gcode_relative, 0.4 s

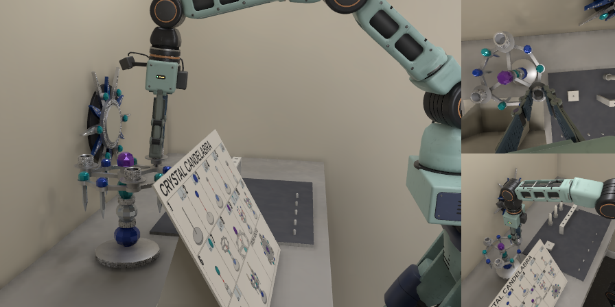R 664 142 1025, 9 1 -100, 20 -98 1, 28. Base. Camera 338 1184 1268, 15 -96 -23, -99 -16 2

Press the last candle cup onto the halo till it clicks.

G91 G1 X-0.1 Y0.4 Z-17.4 A-0.1 B-0.4 C0.4 S18.3
